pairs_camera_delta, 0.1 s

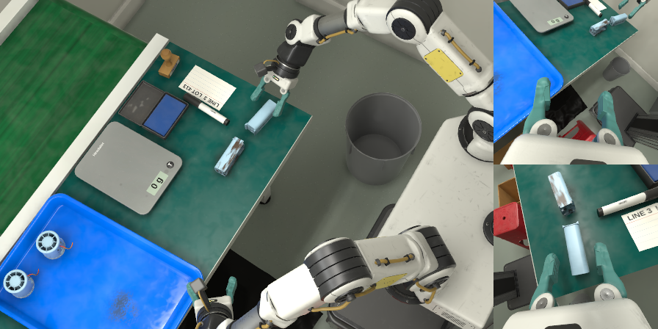R 49 -149 1792, -41 78 48, -76 -58 29, 54. L -73 254 1537, -9 -48 87, 99 -12 4, 72. Camera 1642, -5 -39 -92

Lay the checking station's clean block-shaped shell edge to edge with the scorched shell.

R: position x=-1 y=+4 z=+4 | L: position x=+0 y=+0 z=+0 rotation rx=+0.0 ry=-0.1 rz=+0.0
